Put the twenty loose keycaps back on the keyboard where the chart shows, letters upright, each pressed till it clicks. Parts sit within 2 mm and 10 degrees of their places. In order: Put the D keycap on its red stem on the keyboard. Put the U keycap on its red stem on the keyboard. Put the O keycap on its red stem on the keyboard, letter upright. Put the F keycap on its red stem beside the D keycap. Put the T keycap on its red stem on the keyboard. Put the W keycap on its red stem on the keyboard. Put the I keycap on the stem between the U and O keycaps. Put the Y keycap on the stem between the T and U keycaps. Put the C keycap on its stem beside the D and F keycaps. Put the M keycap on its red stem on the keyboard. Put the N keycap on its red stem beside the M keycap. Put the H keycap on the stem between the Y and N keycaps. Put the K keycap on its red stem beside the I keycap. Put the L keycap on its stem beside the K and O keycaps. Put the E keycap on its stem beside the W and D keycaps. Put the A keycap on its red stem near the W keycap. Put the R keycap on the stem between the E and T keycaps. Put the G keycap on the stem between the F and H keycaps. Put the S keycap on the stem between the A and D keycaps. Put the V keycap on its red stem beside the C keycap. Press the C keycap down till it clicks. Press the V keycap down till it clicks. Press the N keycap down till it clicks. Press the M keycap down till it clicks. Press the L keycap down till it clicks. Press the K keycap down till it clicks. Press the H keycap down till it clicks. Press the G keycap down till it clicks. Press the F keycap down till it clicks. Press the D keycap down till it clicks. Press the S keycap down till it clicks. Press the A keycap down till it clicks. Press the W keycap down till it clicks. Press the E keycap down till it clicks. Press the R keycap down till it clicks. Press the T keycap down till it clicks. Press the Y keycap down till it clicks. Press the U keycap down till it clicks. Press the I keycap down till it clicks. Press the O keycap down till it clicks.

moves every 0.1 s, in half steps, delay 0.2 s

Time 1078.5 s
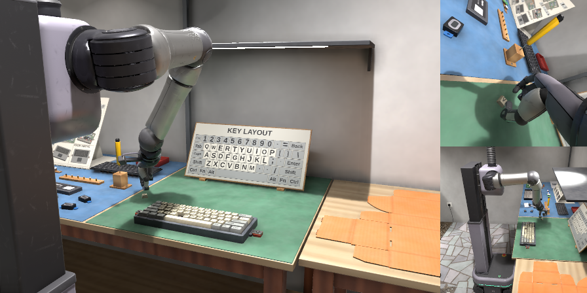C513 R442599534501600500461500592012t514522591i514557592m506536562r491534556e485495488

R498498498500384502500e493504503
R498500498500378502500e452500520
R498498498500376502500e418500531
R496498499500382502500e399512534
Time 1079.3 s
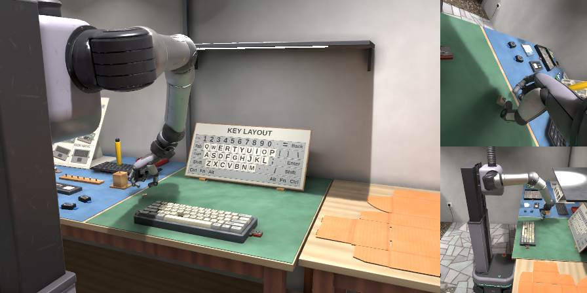C513 R441599534500600500401500488012t514522591i514557592m506536562r491534556e472501492

R498514498
R498510498500494500500
hold
hold
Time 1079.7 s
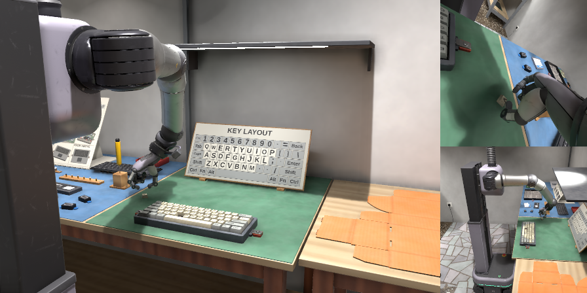C513 R441600534500600500404500471012t514522591i514557592m506536562r491534556e469505492

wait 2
R500512500
R498522498
R498530498
R498530498e488522498
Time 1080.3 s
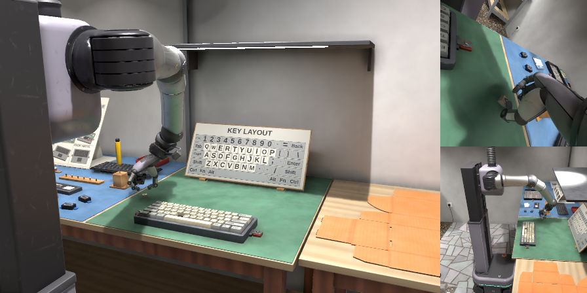C513 R441602534500600500404500471012t514522591i514557592m506536562r491534556e469507492

R500526498e486520500
R500522500t500504500i500496500
R500514500t501505500i501495500
Ri501495500
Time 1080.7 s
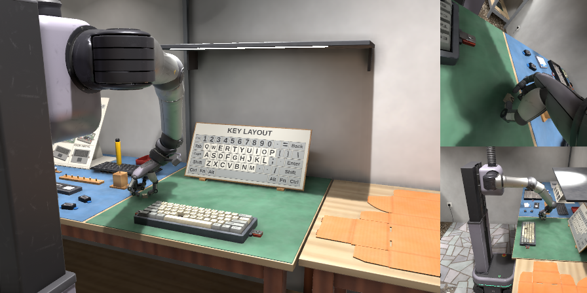C513 R441606534500600500404500471012t514522591i514557592m506536562r491534556e467510492

Rt500503500i501495500
Ri501495500
Rt500499499i500498499r500500499
Rt500500498i500498498m500500498r500500497
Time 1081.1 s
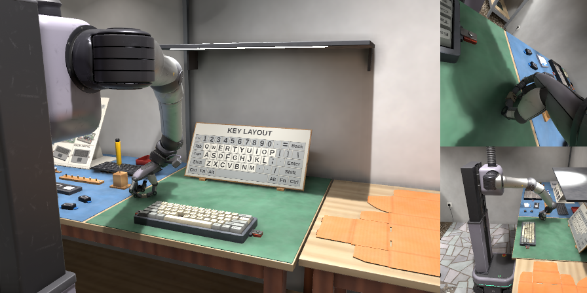C513 R441607534500600500404500471006t515526591i515552592m506536562r491534556e467512492

Rt500501498m500500497
Rt500504499i500496499
Rm500500497r500500498
Rm500500497r500500498
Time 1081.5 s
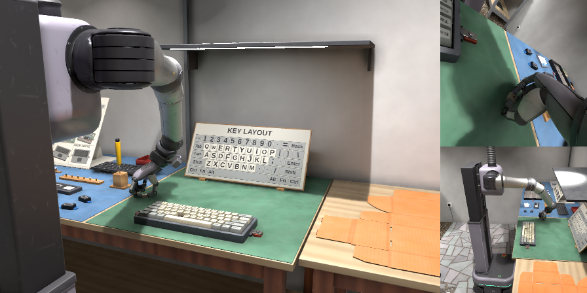C513 R441607534500600500404500471006t515525590i515551591m506536560r491534553e467512492

Rr500500498
Rr500501498
R498500500
R498494500
R503480492500502500500
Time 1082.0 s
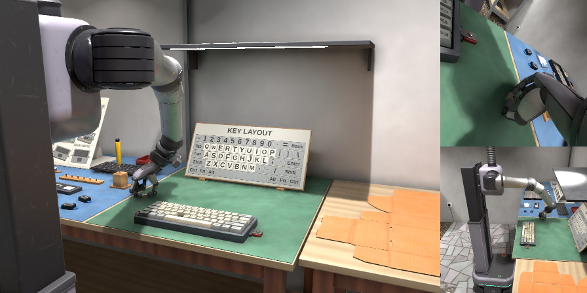C513 R441607534500600500404500471006t514525591i515551592m506536557r491534550e467512492

R512460480500508500500
R527450460500516500500
R541450436500524500500
R555460416500532500500
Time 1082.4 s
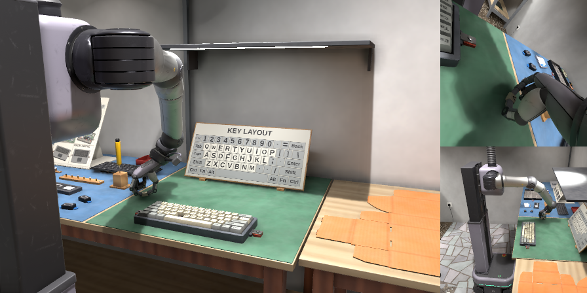C513 R442603532500600500404500474006t514525591i515551592m506536556r491535550e469503492

R566474397500538500500e578410468
R569486388500542500500
R572496382498544500500
R573498380498544500500
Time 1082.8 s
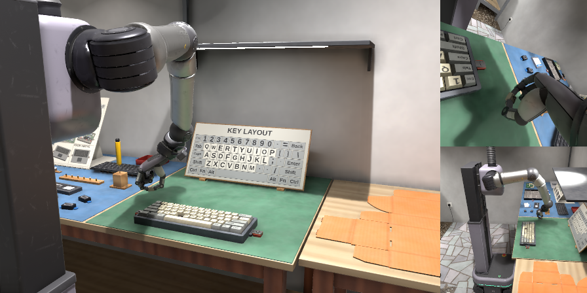C513 R452596519500600501400500492006t514525591i515550592m506536556r491535550e482487488

R573500380498544500500
R570500386498542500500e634494399
R564502393498538500500e626504387
R554504410500532500500e603510393
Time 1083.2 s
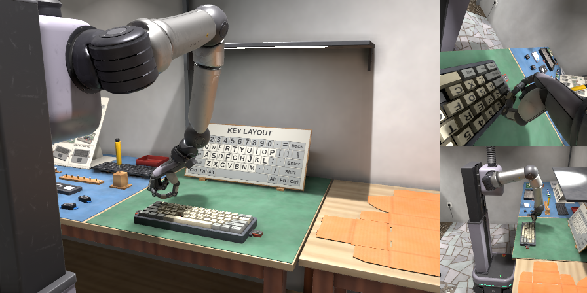C513 R464596499500600501402500518006t514525591i515550592m506536556r491535550e503483475

R540508430500526500500e574512411
R526510454500518500500e547512439
R512512476e524512467
R504510490e510506488
